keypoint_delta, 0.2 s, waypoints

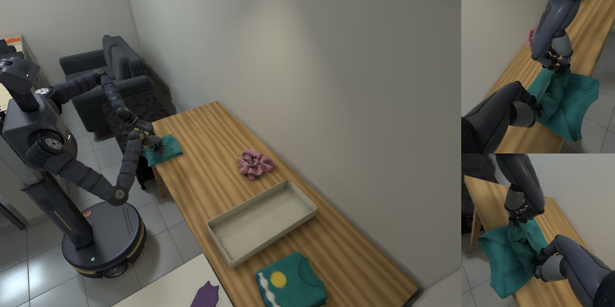R -442 1012 1078, 5 100 2, 43 -4 90, 0, tips 16 38 125, 21 52 126, 5 52 126, -13 47 122, -28 49 109. L -505 1013 1178, 4 100 3, -100 4 -1, 0, tips 12 -47 122, 21 -43 123, 2 -50 125, -13 -47 122, -28 -49 109. Base. Camera 1896, 0 69 72, 100 0 0

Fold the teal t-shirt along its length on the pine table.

R485525492504500504504500504t505542476i498475488m500488493r500500500l500500500 L485525492504500504504499504t508469481i498518490m503510494r500499500l500500500 B499500500
